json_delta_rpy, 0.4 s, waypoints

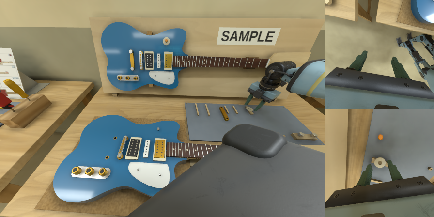R 296 -698 885, -1 0 -100, -100 8 1, 44. L 354 400 1031, 0 0 -100, -59 -81 0, 70. Base. Head -32 45. Camera 187 -43 1303, 60 -37 -71, -53 -85 0

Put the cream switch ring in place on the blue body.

{"right": {"position": {"x": -0.4, "y": -0.2, "z": -15.6}, "rotation": {"roll": 0.0, "pitch": -0.1, "yaw": 0.0}}, "left": {"position": {"x": 0.2, "y": -0.1, "z": 0.2}}, "head": {"pan": 0.2, "tilt": 0.0}}
